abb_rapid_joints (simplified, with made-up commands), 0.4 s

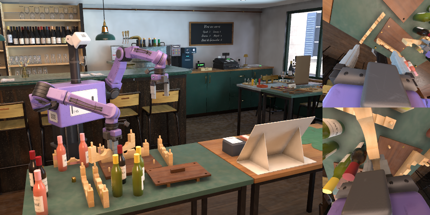R joints 114 22 56 86 92 82 -65, 545 -98 953, 0 0 -100, -100 -6 0, 24. L joints 155 4 5 73 25 -99 34, 555 242 1199, 0 0 -100, 0 -100 0, 94. Torso joints 760. Base. Camera 1741 -942 1507, -69 69 -22, 71 70 -2
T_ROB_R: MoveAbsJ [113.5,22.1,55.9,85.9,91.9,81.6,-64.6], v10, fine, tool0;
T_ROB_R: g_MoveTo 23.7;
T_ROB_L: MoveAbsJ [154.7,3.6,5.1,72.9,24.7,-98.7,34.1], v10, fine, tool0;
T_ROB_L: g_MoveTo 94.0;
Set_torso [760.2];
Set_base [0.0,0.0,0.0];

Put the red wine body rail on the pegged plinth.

T_ROB_R: MoveAbsJ [106.0,7.5,58.8,75.8,91.7,78.9,-36.4], v300, fine, tool0;
T_ROB_R: g_MoveTo 0.0;
